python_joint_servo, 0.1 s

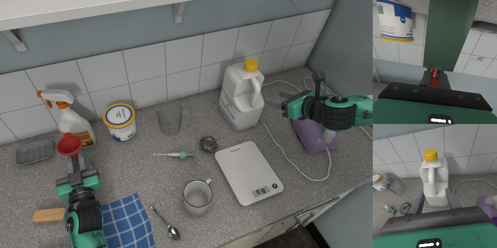R joints 85 49 -101 116 16 -57 -94, 679 -175 1134, 87 16 -48, 18 -98 0, 55. L joints 13 33 -4 81 -5 4 38, 747 479 1048, 99 -2 11, 2 100 0, 18. Torso joints 783. Camera 251 330 1717, 57 -25 -78, -37 -93 3
right.servo_j([1.482, 0.853, -1.765, 2.031, 0.284, -0.993, -1.642])
right.gripper.move(0.055)
left.servo_j([0.232, 0.568, -0.071, 1.422, -0.088, 0.062, 0.661])
left.gripper.move(0.018)
torso.move(0.783)

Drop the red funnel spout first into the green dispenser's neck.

left.servo_j([0.233, 0.569, -0.072, 1.420, -0.088, 0.061, 0.661])
left.gripper.move(0.058)
